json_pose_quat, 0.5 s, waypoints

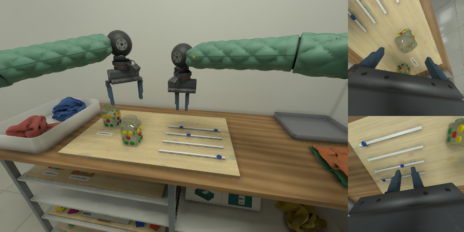R 751 193 993, 0 0 -100, -14 99 0, 27. L 677 410 1034, 0 0 -100, -80 61 0, 110. Camera 149 34 1265, 85 27 -45, 31 -95 0
{"right": {"position": [0.751, 0.193, 0.993], "rotation": [0.002, -0.069, 0.998, -0.002], "gripper": 0.027}, "left": {"position": [0.677, 0.410, 1.034], "rotation": [0.000, 0.444, -0.896, 0.001], "gripper": 0.110}}

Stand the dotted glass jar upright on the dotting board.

{"done": true}
